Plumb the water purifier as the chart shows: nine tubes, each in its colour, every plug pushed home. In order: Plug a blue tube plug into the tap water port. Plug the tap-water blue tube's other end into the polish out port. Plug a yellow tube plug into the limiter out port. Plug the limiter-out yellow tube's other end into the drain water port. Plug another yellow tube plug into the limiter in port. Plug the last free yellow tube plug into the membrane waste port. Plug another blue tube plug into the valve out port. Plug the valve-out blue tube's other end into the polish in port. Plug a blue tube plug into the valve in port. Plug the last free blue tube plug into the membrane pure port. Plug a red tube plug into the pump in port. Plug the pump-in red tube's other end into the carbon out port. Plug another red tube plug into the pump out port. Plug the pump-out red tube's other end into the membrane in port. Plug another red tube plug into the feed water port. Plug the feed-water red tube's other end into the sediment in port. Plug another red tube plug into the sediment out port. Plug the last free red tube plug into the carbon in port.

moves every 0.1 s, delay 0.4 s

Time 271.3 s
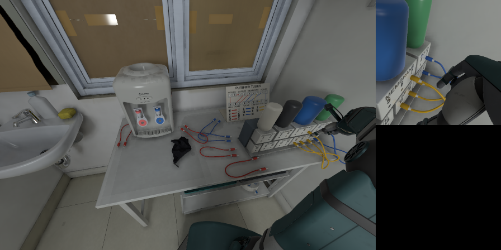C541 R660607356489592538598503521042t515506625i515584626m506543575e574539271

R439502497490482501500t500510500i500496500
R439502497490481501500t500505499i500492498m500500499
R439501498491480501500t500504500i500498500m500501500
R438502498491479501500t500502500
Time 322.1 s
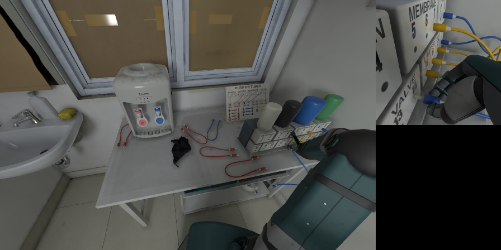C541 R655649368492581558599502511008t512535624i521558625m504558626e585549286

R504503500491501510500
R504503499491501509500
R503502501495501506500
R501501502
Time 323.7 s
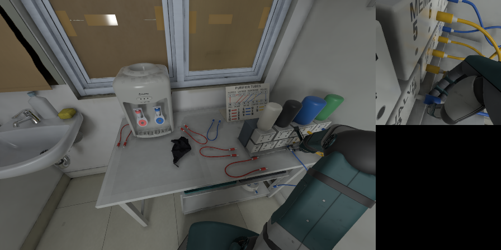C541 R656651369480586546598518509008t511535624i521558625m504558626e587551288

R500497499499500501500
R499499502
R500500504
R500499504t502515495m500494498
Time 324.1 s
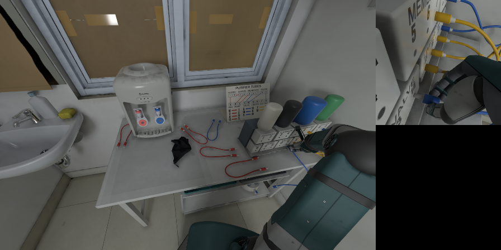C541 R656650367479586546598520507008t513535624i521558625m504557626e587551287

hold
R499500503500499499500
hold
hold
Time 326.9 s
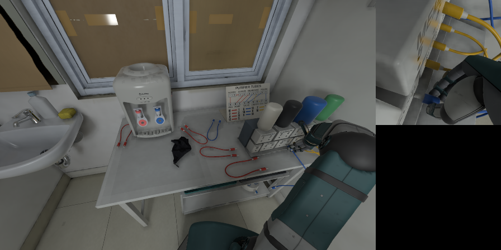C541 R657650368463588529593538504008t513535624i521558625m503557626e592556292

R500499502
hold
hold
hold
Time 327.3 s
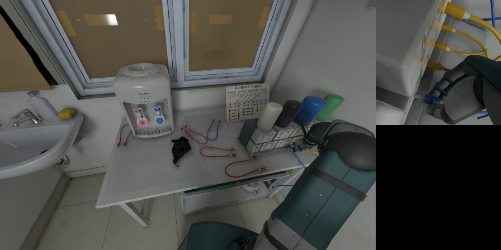C541 R656650369463588529592538504008t512535624i521558625m503557626e592557292

R499500501497502504500
R499500500495504507500
R500501499494506509500
R500500498493506509500
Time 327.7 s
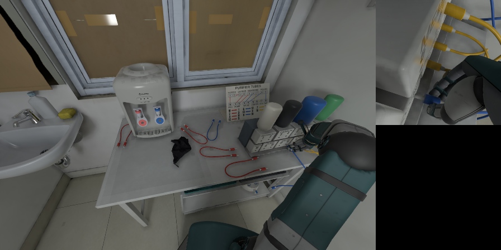C541 R656650369462588529592538504008t512535624i521558625m503557626e592557292

R500501500
R500500502
R499499504500499500500
R499500504
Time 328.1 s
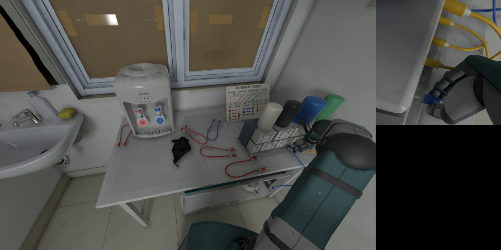C541 R656650368455586525588547495008t512535624i521558625m503557626e594560294

hold
R499500502
hold
hold
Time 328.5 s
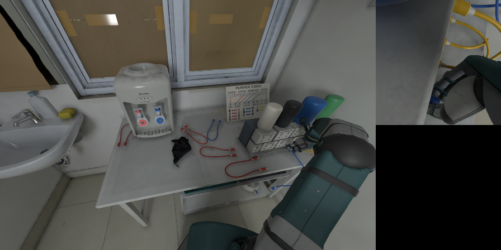C541 R656650369453585524586550492008t512535624i521558625m503557626e595562296

hold
Rt505515495i500489496m501493496
hold
hold
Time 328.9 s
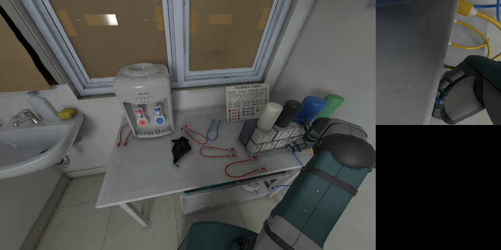C541 R656650369453585523586550493008t512535624i521558625m503557626e595563296

hold
hold
hold
Rt504513496i499490497m501493497
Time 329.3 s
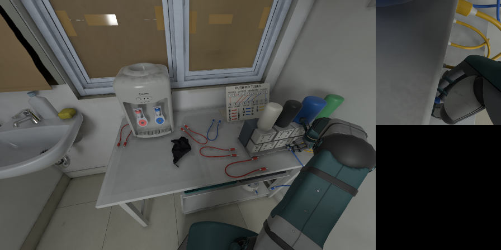C541 R656650369453585524586550493007t513535624i522558625m504557626e595563296

Rt503511497i499492498m501494498
R499499501502501498500t503509498i499493498m500495498
R499499501505503496500t503508498
R499498500506504495500t503507498i499494498m500495498
R499498501506504495500
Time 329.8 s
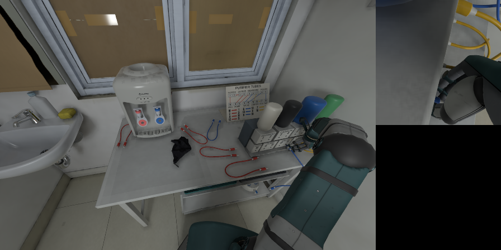C541 R656650369453585524586550492008t513535624i522558625m504557626e595563296

R499498501504502497500t503506498i499495498m501496498
hold
Rt503506499
Rm500497499
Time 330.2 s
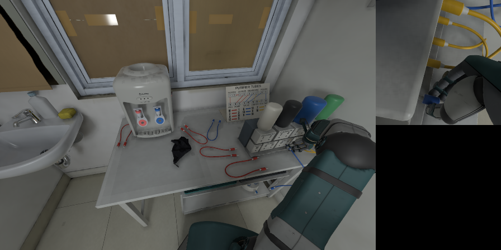C541 R656650369458585530588547492008t513534624i521558626m504557626e593559294

Rt503509498i500494498
R499499502t503517494i500489496m500494497
R498499503t504525490i499483493m501490495
R497498506t505525490i499482493
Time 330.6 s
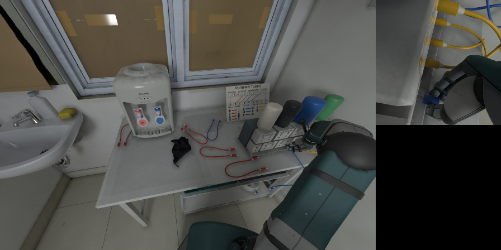C541 R656650369460585533589545492009t513534624i521558626m504557626e592558293

R496498508500499500500
R497498508i498481492
R497498509501498499500
R496499510
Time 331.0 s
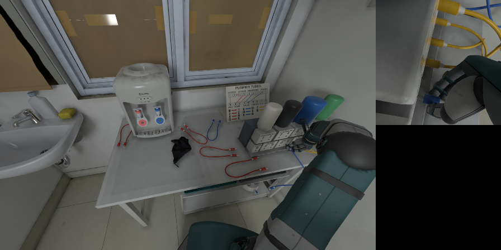C541 R655650370460585533589545492007t513536624i521558626m504557626e592558293

R496499510
hold
hold
hold
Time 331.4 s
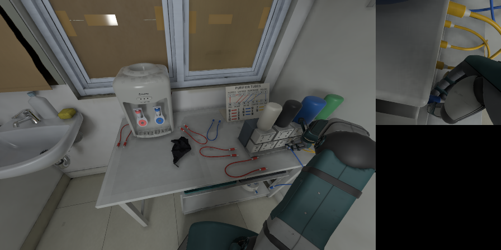C541 R655650371460585533589545493007t512537623i519559626m504558626e592558294

Rt507522491m501488494
hold
hold
hold
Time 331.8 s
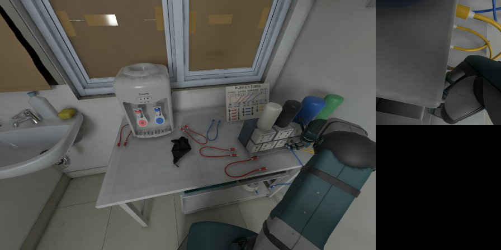C541 R654650373460585533589545494006t511537623i519559626m504558626e592559295

hold
hold
hold
hold
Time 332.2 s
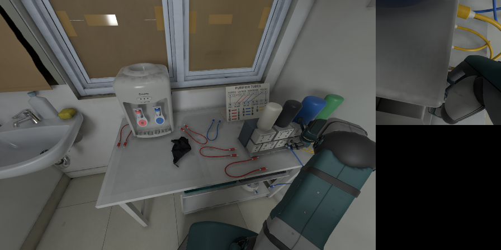C541 R654650373460585533589545494006t511538623i519559626m505558627e592559295

R498499504
R499500500500500500500
R501500497500501500500
R501500497
R500500498
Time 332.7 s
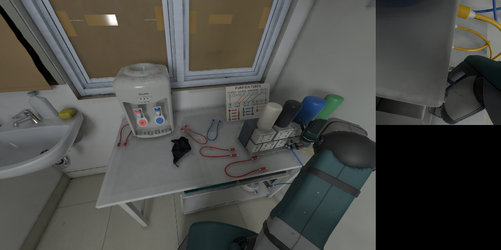C541 R654650373460585533589545494006t511538623i519559626m505558627e592559295

R500500498
R501500498
Rt505516494i501484494m500490495
Rt501506499i501495499m500497499
Rt500499500i499502500m500502500
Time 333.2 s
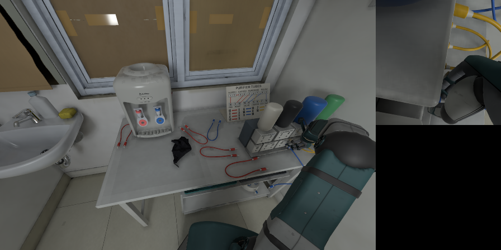C542 R655650372460585534589544493006t512537623i519559626m505558626e592558294

R500500499t499498500i499504500m500504500
Rt499496500i499505500m500506500
R499500500t501490500i500509499m500510499
Rt502492500i501507499m500507499
Rt503495500i501503499
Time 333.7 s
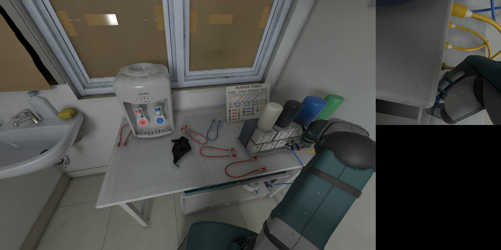C541 R655650371460585533589544493009t512535624i520559626m505558627e592559294

Ri501500500
Rm499500500
R501498500t500499501i501501501m499501500
R504492499
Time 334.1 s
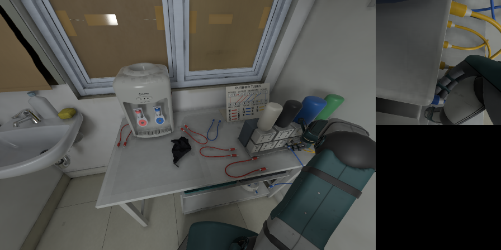C541 R655650371460585533589545493026t513527624i520568625m505567626e592558294

R506484495t500499500i500501500
R504477483498495498500
R501472471497488495500
R498471459495481493500
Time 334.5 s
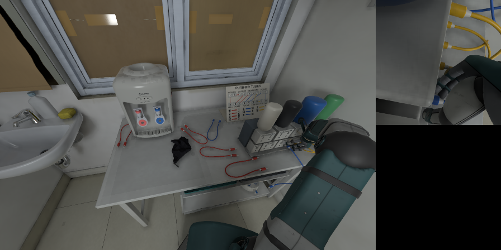C541 R655649371460585533589544493029t515525624i521569626m504569625e592558294

R494473452493477493500
R492478447493476492500
R490486445493477492500
R489504447494482494500
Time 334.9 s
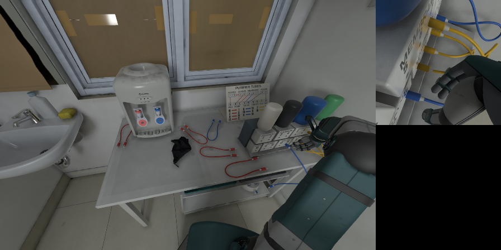C541 R656639362461588526592540502030t515525624i521569625m504569625e590553289

R489524451495488495500
R490538456496493496500
R490545460498496497500
R490548463498499497500
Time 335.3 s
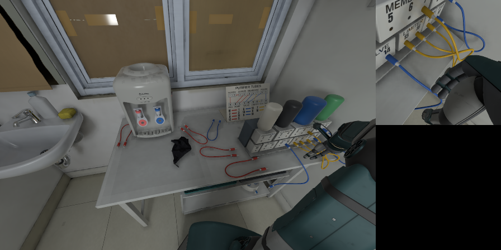C541 R653632339467594505591530530030t515525624i521569625m504569625e581542275

R490549463498499498500
R490549463498500497500
R490548463499500497500
R489548463498500497500
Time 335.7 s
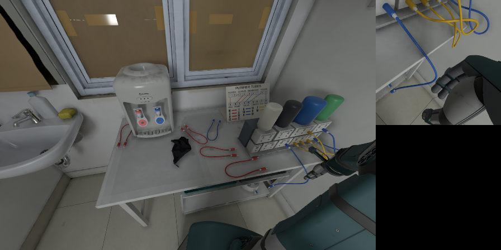C541 R648649321473596498589526537030t515525624i521569625m504569625e577539269

R490548463498500497500
R490548463498501497500
R490548466498499496500
R489545481497490492500
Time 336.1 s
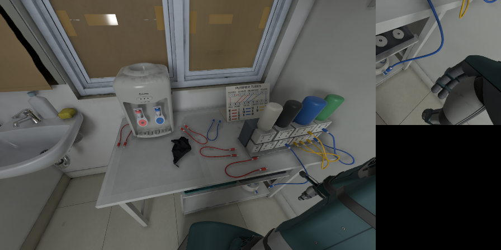C541 R643670305476597496590524537030t515525624i521569625m504569625e583541269

R488540499496481487500
R489527519496474484500
R491514534496470482500
R493507543496469481500
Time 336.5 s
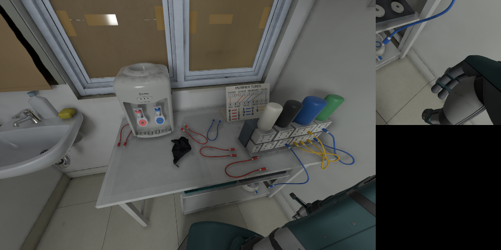C541 R639691291482598492590520538030t515525624i521569625m504569625e596549270

R493504547496469480500
R492504549497470479500
R492504550497471478500
R492504551497472477500
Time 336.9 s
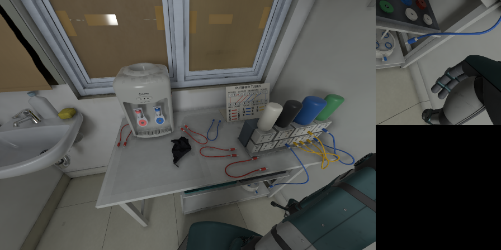C541 R636701300511598484571503570030t515524624i521569625m504569625e604559279

R492505551498473476500
R493504544498478479500
R494503533499484484500
R496501520500491491500
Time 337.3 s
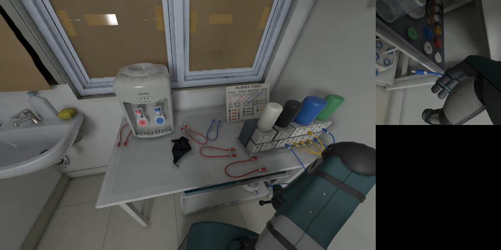C541 R635702320547588491534492594030t515524624i521569625m504569625e603567294

hold
hold
R499500501501500500500
hold
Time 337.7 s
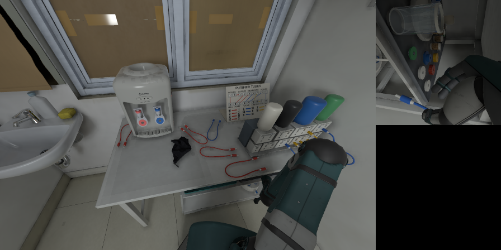C541 R633703336570572505503490599030t515524624i521569625m504569625e600577305

R500500500
R501502500
R503512502503500497500
R506525505506500494500
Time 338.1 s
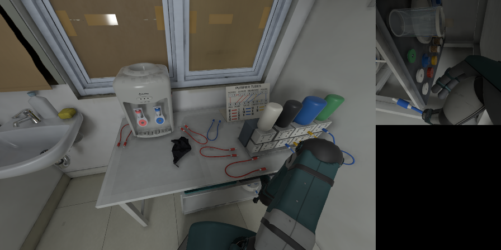C541 R633703338571571506502489599030t515524624i521569625m504569625e599578307

R510536507509501492500
R514540507510501491500
R518531505508502493500
R520516504504503496500
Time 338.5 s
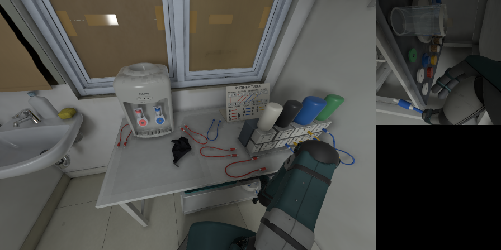C541 R634707338573568508502486599030t515524624i521569625m504569625e601581308

R518506502502503499500
R514503501
R507501501500501500500
hold
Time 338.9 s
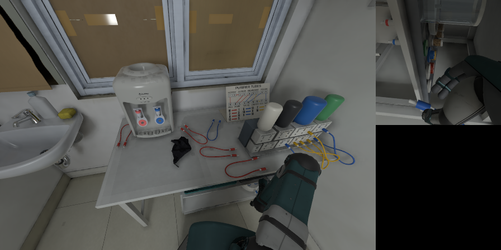C542 R641720341580559514502475597030t515524624i521569625m504569625e607604312

R500500500
hold
R501501500
R504502502499500501500
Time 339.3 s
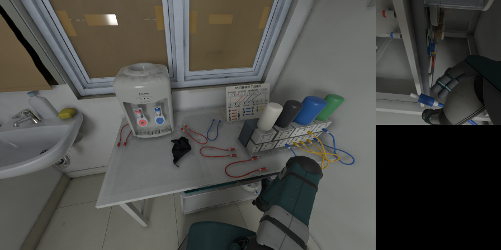C541 R646722342580558512505474596030t515524624i521569625m504569625e609607310

R508504504498500502500
R506503504
hold
R500500500
Rt501504500i500495500m500495500
R500500500500500500500
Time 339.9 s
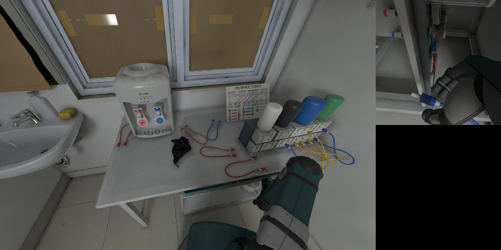C541 R648723342580560511505475597030t515524624i521569625m504569625e609607310

R500500500t500504500i500495500m500494500
Rt500503500i500495500m500494500
Rt500503500i500495500m500494500
Rt500503500i500495500m500494500
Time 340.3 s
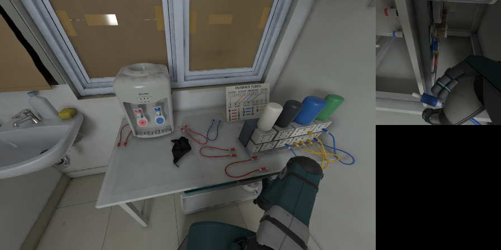C541 R648723343579560511505476597026t515526624i521567625m504567626e609607310

Rt500504500i500494500m500494500
Rt500504500i500494500m500494500
Rt500499500i500499499m500494499
Rt500504499i500497499m500499499
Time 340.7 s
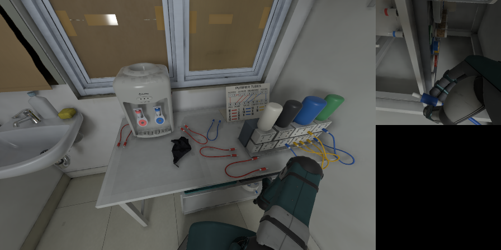C541 R648723343579560511505476597015t515530624i521561626m504559626e609607310

Rt501509497i500496498m500499498
Rm501500499
Rt500506499
Rt500505499
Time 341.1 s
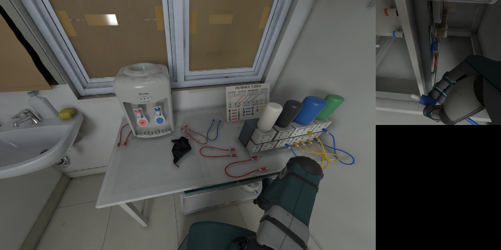C541 R648723343579560511505476597011t515530625i521557625m504554626e609607310

Rm500498499
hold
hold
R499494493500501502500t501510497i499494498m500497499
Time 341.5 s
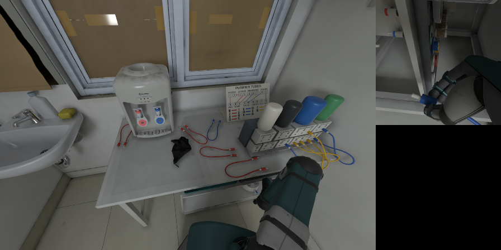C541 R648723343579560511505476597010t515532624i521557625m504555625e609607310

R497487486500503505500t501512497i499493498
R496479479500505507500i499492498m500496499
R496474475500506509500i500492497m500496498
R496469475500507510500t501513497i500490497m500495498
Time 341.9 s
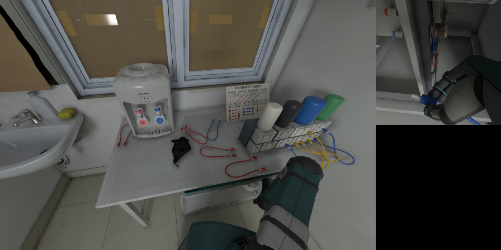C542 R648723343579560510506476597010t515532624i521557625m504555625e609607310

R498464477501507510500t501515495i500489496m500494497
R500459482502507509500t502517495i499488496
R501454486502507509500m501493497
R502451490502507508500
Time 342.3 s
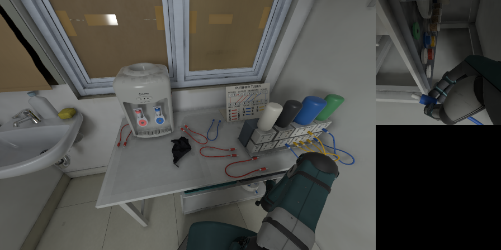C541 R646715335574567506514476596009t515532624i521557626m504555626e610595306

R503449493503506508500
R504447496503506508500
R505446496503507508500
R505446497503507509500
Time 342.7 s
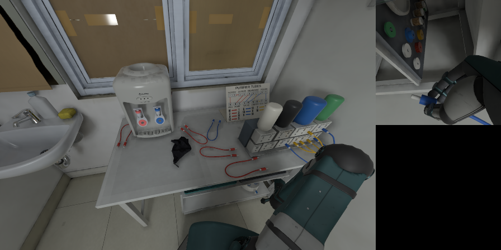C541 R645696326563578500529477593008t515532625i522556626m504554625e605574297

R505447498503507510500
R505447499502508512500
R505446499502509514500
R505446499501511517500
